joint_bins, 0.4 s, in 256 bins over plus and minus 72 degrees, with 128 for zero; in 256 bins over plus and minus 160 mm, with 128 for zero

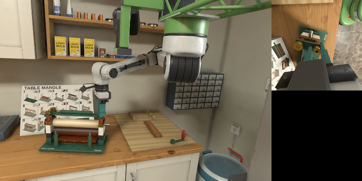R joints 17 94 -104 136 83 -77 -163, 628 256 1093, 0 0 -100, -98 -22 0, 25. Torso joints 575. Base. Camera -210 300 1423, 94 -25 -23, -24 -97 6

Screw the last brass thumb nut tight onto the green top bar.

129 125 130 128 128 125 179 47 127 128 128 128
